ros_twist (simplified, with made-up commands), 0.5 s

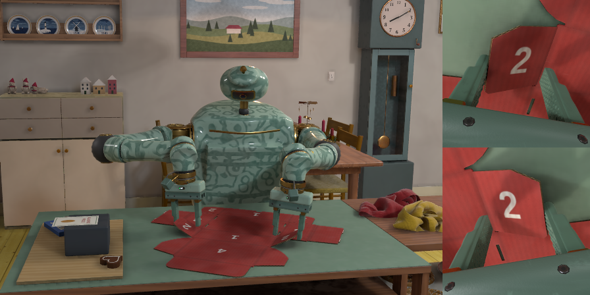R 514 -228 29, 3 5 -100, -46 -88 -6, 58. L 657 38 30, -3 -7 -100, -47 -88 7, 57. Base. Camera 2117 -384 545, -97 16 -18, 16 99 1

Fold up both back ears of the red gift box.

right_twist: {linear: {x: 0.106, y: 0.014, z: 0.000}, angular: {x: 0.01, y: 0.00, z: 0.33}}
right_gripper: {position: 0.056}
left_twist: {linear: {x: 0.018, y: 0.050, z: 0.000}, angular: {x: 0.01, y: 0.00, z: 0.33}}
left_gripper: {position: 0.056}
cmd_vel: {linear: {x: 0.000, y: 0.000}, angular: {z: 0.000}}
